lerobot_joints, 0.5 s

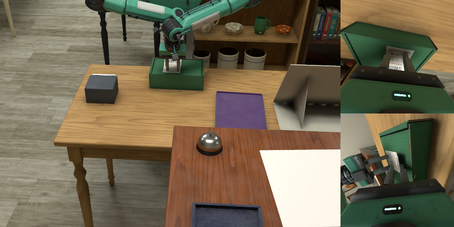R joints 89 9 -110 118 -153 93 23, 535 57 99, 82 6 -57, -57 -4 -82, 16. L joints 97 19 -108 76 113 -83 58, 624 70 90, -25 -2 -97, 9 -100 0, 35. Torso joints 564. Base. Camera 2155 299 954, -80 -13 -58, -16 99 0
{"right_j1.pos": 89.0, "right_j2.pos": 9.0, "right_j3.pos": -109.8, "right_j4.pos": 118.0, "right_j5.pos": -152.9, "right_j6.pos": 93.1, "right_j7.pos": 23.3, "right_grip.pos": 15, "left_j1.pos": 96.5, "left_j2.pos": 18.6, "left_j3.pos": -108.5, "left_j4.pos": 76.5, "left_j5.pos": 112.9, "left_j6.pos": -83.1, "left_j7.pos": 58.3, "left_grip.pos": 31, "t1.pos": 563.8, "forward.pos": 0.0, "left.pos": 0.0, "turn_left.pos": 0.0}

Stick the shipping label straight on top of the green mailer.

{"right_j1.pos": 93.5, "right_j2.pos": 5.6, "right_j3.pos": -113.4, "right_j4.pos": 123.4, "right_j5.pos": -149.1, "right_j6.pos": 96.6, "right_j7.pos": 31.4, "right_grip.pos": 15, "left_j1.pos": 96.0, "left_j2.pos": 18.6, "left_j3.pos": -108.2, "left_j4.pos": 76.3, "left_j5.pos": 112.5, "left_j6.pos": -83.1, "left_j7.pos": 58.3, "left_grip.pos": 32, "t1.pos": 562.1, "forward.pos": 0.0, "left.pos": 0.0, "turn_left.pos": 0.0}
